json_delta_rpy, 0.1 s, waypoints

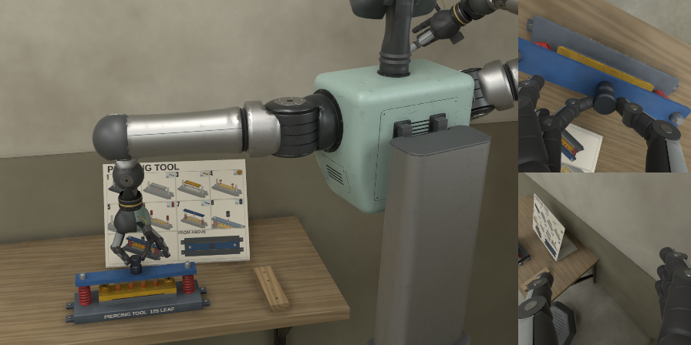R 411 -345 632, 71 33 -62, 51 -85 14, 126, tips 0 -75 145, 23 74 147, 0 74 147, -23 74 147. L 464 458 149, 0 -1 -100, -6 100 -1, 22, tips 0 21 144, 23 -79 145, 0 -19 146, -23 -79 145. Base. Camera -1102 933 1106, 81 -43 -41, -47 -88 1

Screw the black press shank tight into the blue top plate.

{"right": {"position": {"x": -0.1, "y": -0.2, "z": -0.2}}, "left": {"position": {"x": 0.1, "y": 0.0, "z": 0.2}, "rotation": {"roll": 0.2, "pitch": 0.0, "yaw": -1.0}, "grip": 0.08, "thumb": {"thumb_x": 0.0, "thumb_y": 1.1, "thumb_z": 0.0}, "index": {"index_x": 0.0, "index_y": -0.1, "index_z": -0.1}, "middle": {"middle_x": 0.0, "middle_y": 0.0, "middle_z": 1.0}, "ring": {"ring_x": 0.0, "ring_y": -0.4, "ring_z": -0.1}}, "base": {"forward": -0.1, "left": 0.1, "turn_left": 0.0}}
